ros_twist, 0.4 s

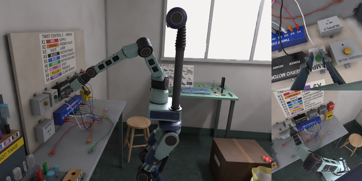R 667 245 288, 76 1 -65, 0 100 1, 27. Base. Camera 44 1430 744, 11 -95 -30, -99 -12 2

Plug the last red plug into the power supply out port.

twist: {linear: {x: -0.116, y: 0.028, z: 0.061}, angular: {x: -0.01, y: 0.01, z: 0.49}}
gripper: {position: 0.027}
cmd_vel: {linear: {x: 0.000, y: 0.000}, angular: {z: 0.000}}
